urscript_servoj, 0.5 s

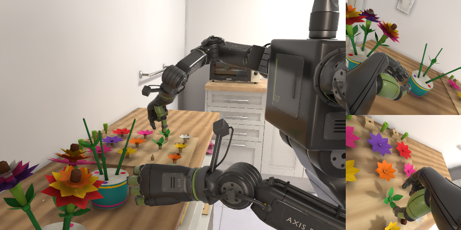R joints 106 65 -119 123 -122 95 -67, 407 -366 94, -12 -5 -99, 55 -83 -2, 29, tips 15 16 124, 15 77 125, 6 43 74, -10 40 66, -22 39 60. L joints -3 45 -12 127 43 -28 69, 448 140 130, 30 -87 -40, -95 -25 -16, 11, tips 15 -34 124, 21 -60 125, 4 -60 125, -12 -60 122, -28 -62 109. Torso joints 465. Base. Camera 442 786 419, -7 -97 -23, -100 7 1
servoj([1.8433, 1.1336, -2.0782, 2.1421, -2.1367, 1.6603, -1.1615]) # right
rq_move(178) # right
set_thumb([0.015, 0.016, 0.124]) # right
set_index([0.015, 0.077, 0.125]) # right
set_middle([0.006, 0.043, 0.074]) # right
set_ring([-0.010, 0.040, 0.066]) # right
set_little([-0.022, 0.039, 0.060]) # right
servoj([-0.0601, 0.7829, -0.2103, 2.2215, 0.7524, -0.4883, 1.2052]) # left
rq_move(226) # left
set_thumb([0.015, -0.034, 0.124]) # left
set_index([0.021, -0.060, 0.125]) # left
set_middle([0.004, -0.060, 0.125]) # left
set_ring([-0.012, -0.060, 0.122]) # left
set_little([-0.028, -0.062, 0.109]) # left
set_torso([0.465])
set_base([0.000, 0.000, 0.0000])

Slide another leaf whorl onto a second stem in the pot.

servoj([1.7984, 1.1302, -2.1014, 2.1347, -2.1758, 1.6698, -1.0946]) # right
set_index([0.021, -0.059, 0.126]) # left
set_ring([-0.013, -0.060, 0.122]) # left
set_base([0.000, 0.000, -0.0001])
